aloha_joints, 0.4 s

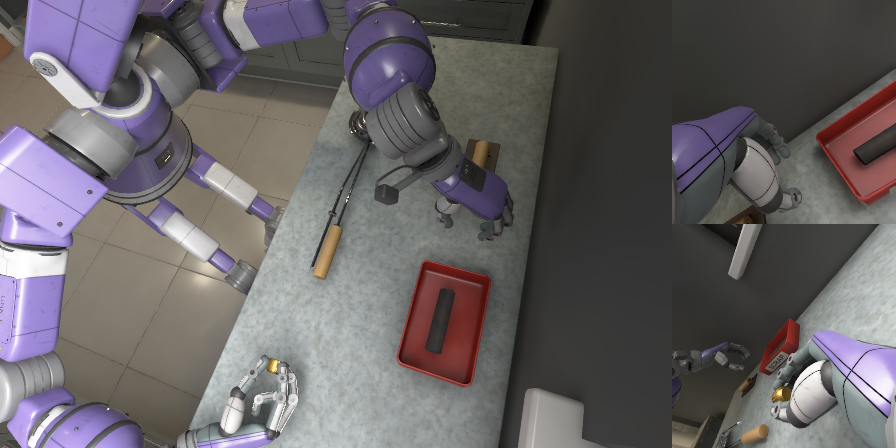R joints 61 62 -25 88 145 -57 16, 530 -226 65, -22 98 0, 96 22 -18, 13, tips 14 32 124, 23 59 126, 6 62 125, -10 43 56. L joints 137 27 -94 78 67 -77 66, 681 103 88, 0 0 -100, -98 -19 0, 39, tips 15 -20 124, 21 -74 125, 4 -74 125, -13 -74 121. Torso joints 291. Base. Camera 714 -173 633, -35 30 -89, 84 52 -16
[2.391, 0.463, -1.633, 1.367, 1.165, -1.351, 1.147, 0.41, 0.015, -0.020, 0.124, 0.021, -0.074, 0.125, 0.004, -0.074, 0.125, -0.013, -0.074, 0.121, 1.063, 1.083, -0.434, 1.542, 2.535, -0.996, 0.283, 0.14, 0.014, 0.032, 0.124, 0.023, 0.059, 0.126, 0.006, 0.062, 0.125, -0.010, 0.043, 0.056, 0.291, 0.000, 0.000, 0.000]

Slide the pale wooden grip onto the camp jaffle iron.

[2.405, 0.722, -1.638, 1.524, 1.180, -1.317, 1.055, 0.40, 0.015, -0.020, 0.124, 0.021, -0.074, 0.125, 0.004, -0.074, 0.125, -0.013, -0.074, 0.121, 1.062, 1.081, -0.435, 1.539, 2.534, -0.997, 0.280, 0.00, 0.015, 0.048, 0.119, 0.021, 0.049, 0.122, 0.006, 0.053, 0.121, -0.010, 0.043, 0.056, 0.292, 0.000, 0.000, 0.000]
